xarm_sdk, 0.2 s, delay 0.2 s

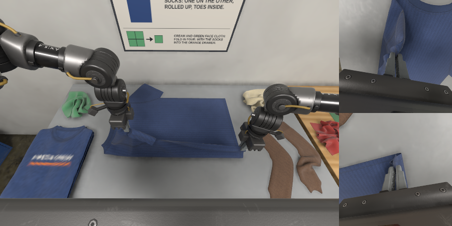R 374 -332 895, -9 0 -100, -100 1 9, 5. L 418 179 991, -7 0 -100, 100 -1 -7, 5. Base. Head 0 54. Camera 121 0 1513, 58 0 -81, 0 -100 0
right.set_servo_cartesian([373.7, -332.1, 895.0, 174.7, 0.0, -90.7])
right.set_gripper_position(40)
left.set_servo_cartesian([417.9, 178.9, 990.6, -175.9, -0.2, 89.7])
left.set_gripper_position(36)
base.move(0.0, 0.0, 0.0)
head.move(0.1, 54.4)

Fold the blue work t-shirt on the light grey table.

right.set_servo_cartesian([398.5, -331.7, 883.9, 162.1, 0.0, -90.2])
right.set_gripper_position(52)
left.set_servo_cartesian([480.5, 179.1, 956.1, -167.7, -0.1, 89.6])
left.set_gripper_position(48)
